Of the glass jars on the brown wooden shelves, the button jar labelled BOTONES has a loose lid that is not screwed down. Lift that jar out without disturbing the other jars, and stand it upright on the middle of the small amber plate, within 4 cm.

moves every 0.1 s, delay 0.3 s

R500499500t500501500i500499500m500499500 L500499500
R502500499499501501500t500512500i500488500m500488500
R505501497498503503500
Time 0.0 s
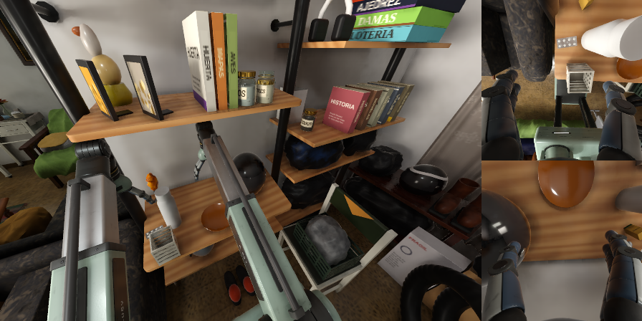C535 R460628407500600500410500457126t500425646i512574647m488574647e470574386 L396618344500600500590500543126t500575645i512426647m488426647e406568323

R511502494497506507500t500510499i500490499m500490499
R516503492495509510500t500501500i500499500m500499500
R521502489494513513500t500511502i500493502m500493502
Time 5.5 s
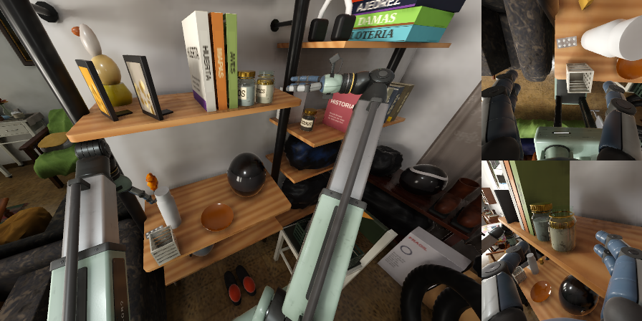C535 R545525402407509535535500594104t500439645i512560647m488560647e591534364 L396618344500600500590500543126t500575645i512426647m488426647e406568323

R484502508500498500500
R469505515500496500500i500495500m500495500
R458506519500495500500t500501500i500499500m500499500
R455506519500494500500t500509501i500493501m500493501
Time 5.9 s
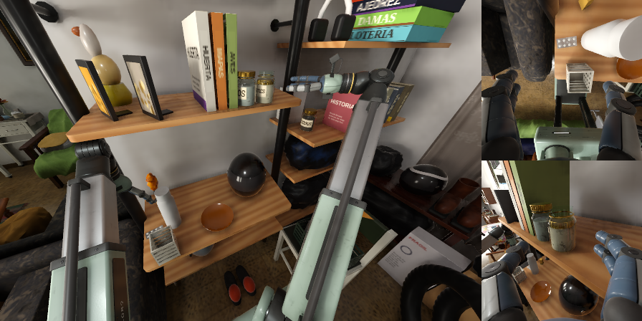C535 R544525403406509534534500594098t500442645i512558647m488558647e589534365 L396618344500600500590500543126t500575645i512426647m488426647e406568323

R459504516500495500500t500499500i500498500m500498500
R467503512500496499500t500507500i500491500m500491500
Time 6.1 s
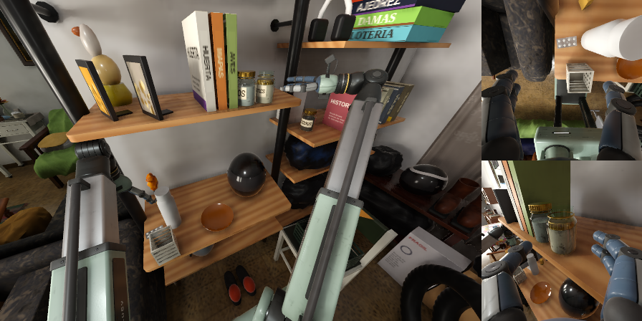C535 R541526404406509533533500594093t500445645i512555647m488555647e588535367 L396618344500600500590500543126t500575645i512426647m488426647e406568323

R475502508500497499500t500496500i500501500m500501500
R482501505t500498500i500502500m500502500
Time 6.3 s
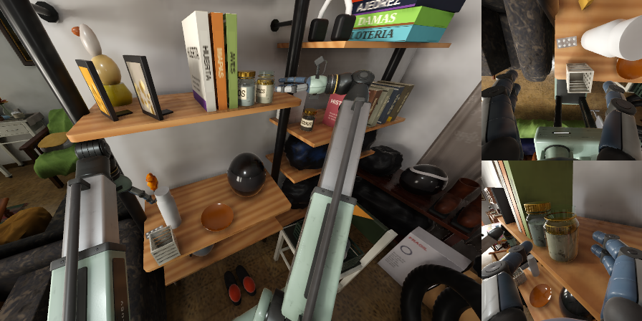C535 R534527408405509530530500595091t500447646i512554647m488554647e582536371 L396618344500600500590500543126t500575645i512426647m488426647e406568323

R487500503500499500500
hold
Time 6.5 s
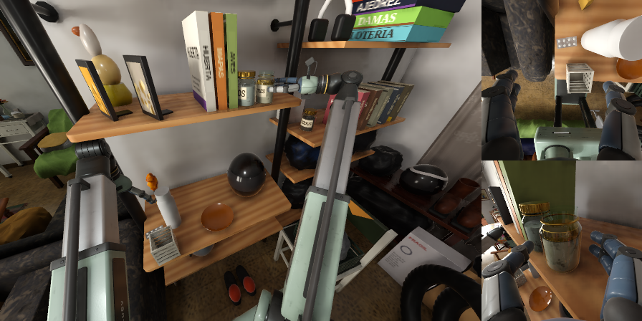C535 R528528410404509527528500596085t500448646i512551647m488551647e578536374 L396618344500600500590500543126t500575645i512426647m488426647e406568323

hold
hold
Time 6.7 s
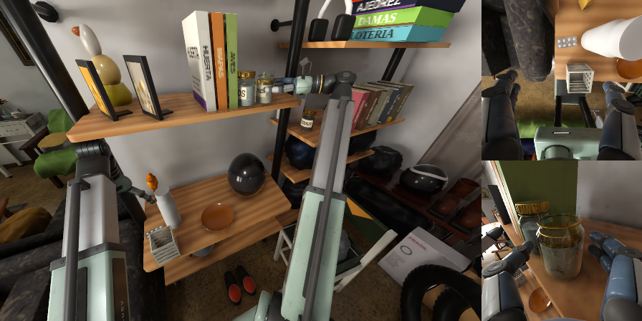C535 R524528411404509526526500597088t500447646i512551647m488551647e574536376 L396618344500600500590500543126t500575645i512426647m488426647e406568323

Rt500507500i500495500m500495500
Rt500513500i500489500m500489500
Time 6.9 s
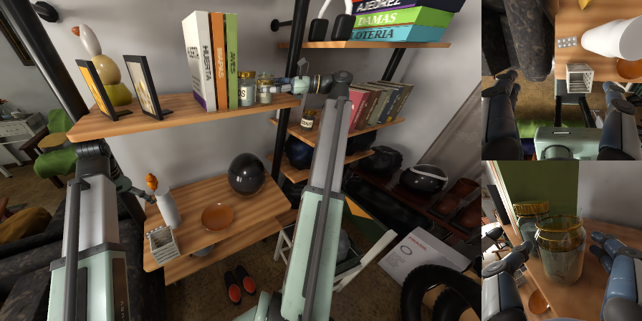C535 R523528411404509526526500597089t500446646i512552647m488552647e573536376 L396618344500600500590500543126t500575645i512426647m488426647e406568323

Ri500489500m500489500
Ri500489500m500489500
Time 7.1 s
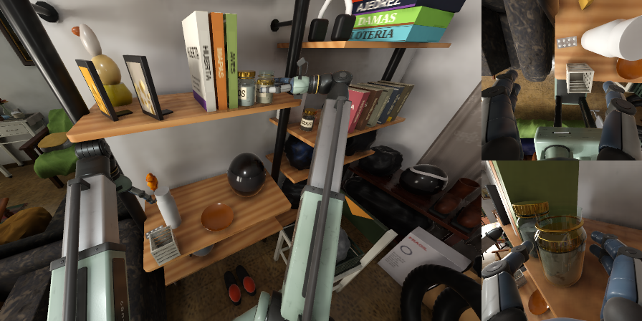C535 R523528411404509526526500597089t500447646i512552647m488552647e573536376 L396618344500600500590500543126t500575645i512426647m488426647e406568323

Rt500493500i500501500m500501500
Rt500501500i500497500m500497500
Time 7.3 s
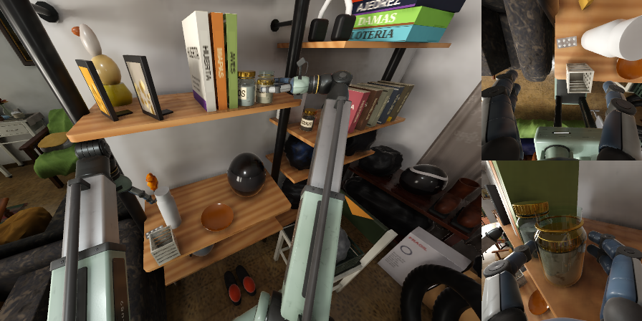C535 R523528411404509526526500597071t500456646i512544647m488544647e573536376 L396618344500600500590500543126t500575645i512426647m488426647e406568323

Rt500512498i500489498m500489498
Rt500528495i500477496m500478496
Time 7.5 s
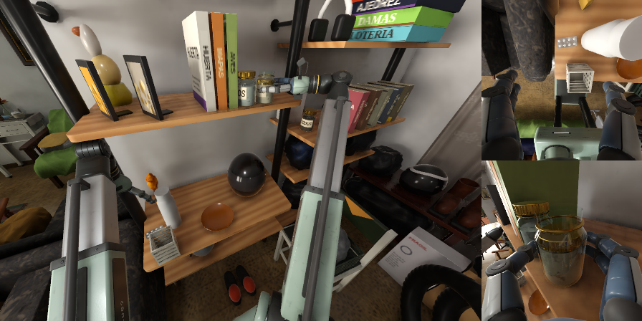C535 R523528411404509526526500597071t500454646i512542647m488542647e573536376 L396618344500600500590500543126t500575645i512426647m488426647e406568323

Rm500479496
Rt500528494i500476496m500476496
hold
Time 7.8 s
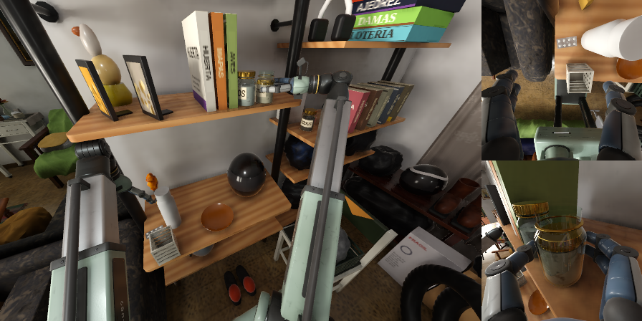C535 R523528411404509526526500597066t500457646i512540647m488540647e573536376 L396618344500600500590500543126t500575645i512426647m488426647e406568323

hold
R500496499
R500493499
R502487496
R504482492
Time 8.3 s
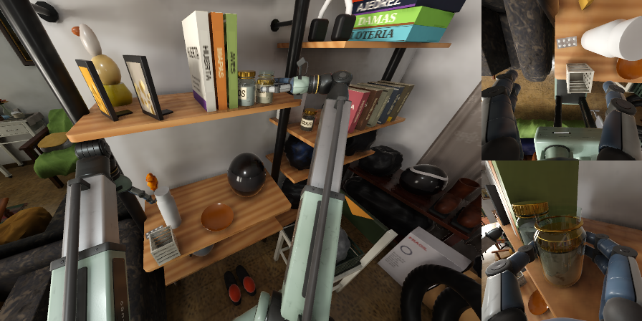C535 R523528411404509526526500597064t500458645i512539647m488538647e573536376 L396618344500600500590500543126t500575645i512426647m488426647e406568323

R509481483
R515482475
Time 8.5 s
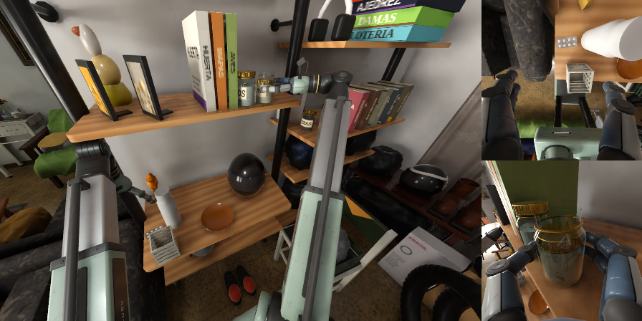C535 R523528411404509526526500597063t500458645i512538647m488538647e573536376 L396618344500600500590500543126t500575645i512426647m488426647e406568323

R522487464
R527492458
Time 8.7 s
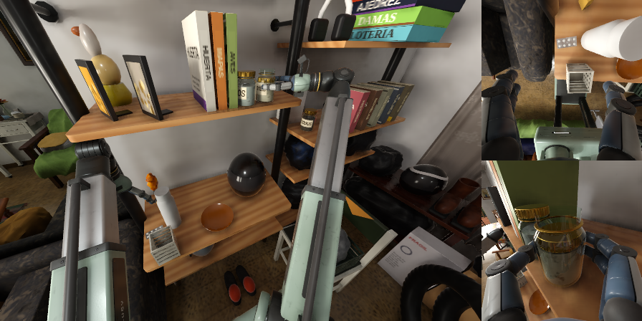C535 R523526410404509526526500597063t500458645i512538647m488538647e574534376 L396618344500600500590500543126t500575645i512426647m488426647e406568323

R527496457
R525499460
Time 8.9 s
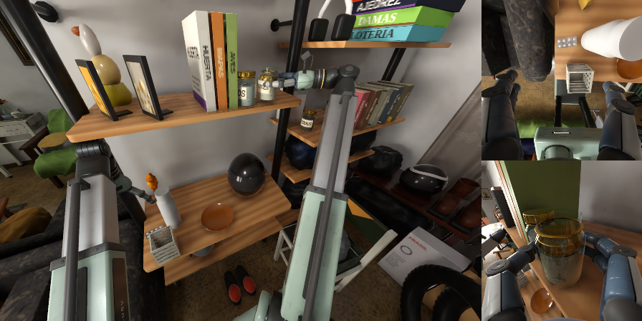C535 R525523407404509526526500597063t500458645i512538647m488538647e576532373 L396618344500600500590500543126t500575645i512426647m488426647e406568323

R519500468
R514500477500499500500
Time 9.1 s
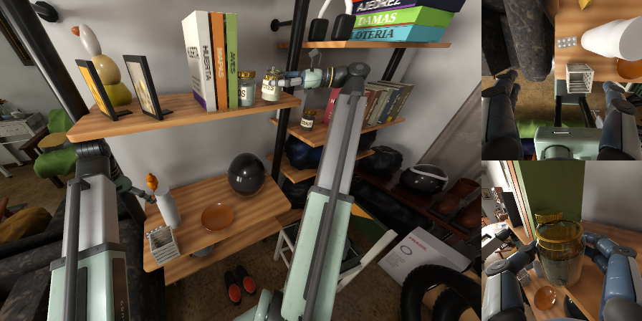C535 R530522401404509526526500597063t500458645i512538647m488538647e579531367 L396618344500600500590500543126t500575645i512426647m488426647e406568323

R507499486
hold
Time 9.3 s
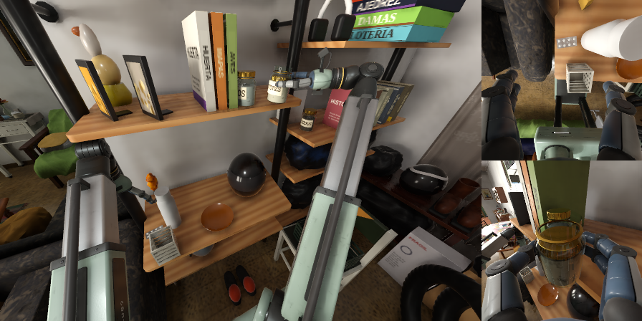C535 R534522395404509526526500597063t500458645i512538647m488538647e582531361 L396618344500600500590500543126t500575645i512426647m488426647e406568323

hold
R500498498
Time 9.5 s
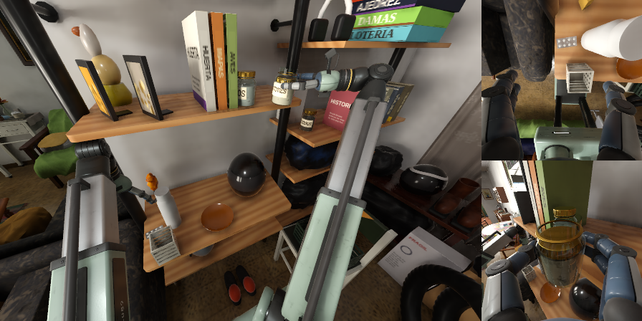C535 R537522390404509526526500597063t500458645i512538647m488538647e585532357 L396618344500600500590500543126t500575645i512426647m488426647e406568323

hold
hold
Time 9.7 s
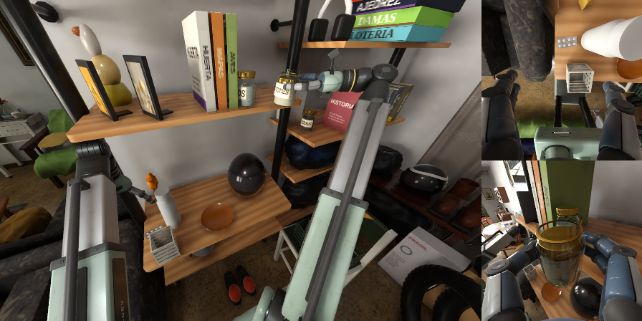C535 R537522389404509526526500597063t500458645i512538647m488538647e586532357 L396618344500600500590500543126t500575645i512426647m488426647e406568323

R498504495
R496511491500499500500
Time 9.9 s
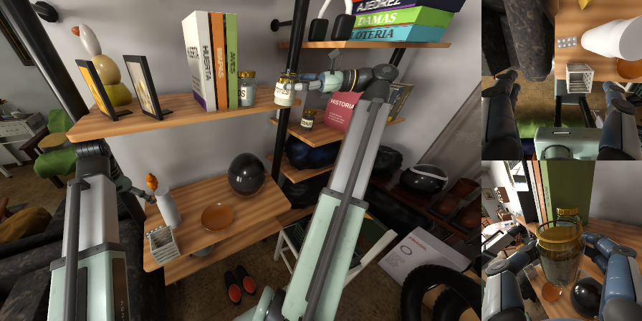C535 R538522389404509525525500597063t500458645i512538647m488538647e586532356 L396618344500600500590500543126t500575645i512426647m488426647e406568323

R493522484500498500500
R490533479500496500500
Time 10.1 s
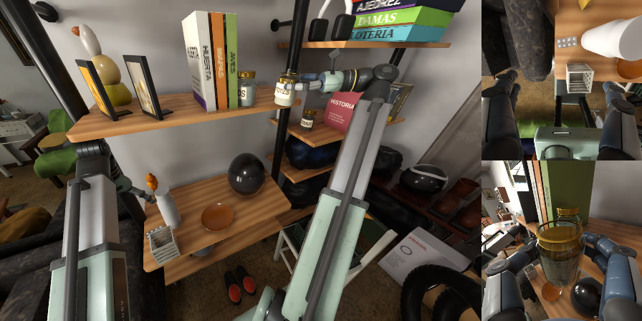C535 R538522388404509525525500597063t500458645i512538647m488538647e586532356 L396618344500600500590500543126t500575645i512426647m488426647e406568323

R485546476500495500500
R480555476500495500500
